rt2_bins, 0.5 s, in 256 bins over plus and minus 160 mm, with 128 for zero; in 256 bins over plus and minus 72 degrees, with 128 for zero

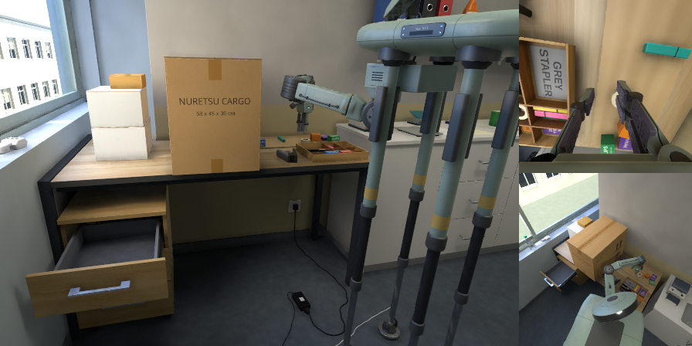R 785 -115 847, 0 0 -100, 99 -17 0, 36. Base. Camera -552 1018 1194, 79 -51 -33, -53 -85 2

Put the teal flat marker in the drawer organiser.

0 171 142 130 128 128 197 178 128 128 128
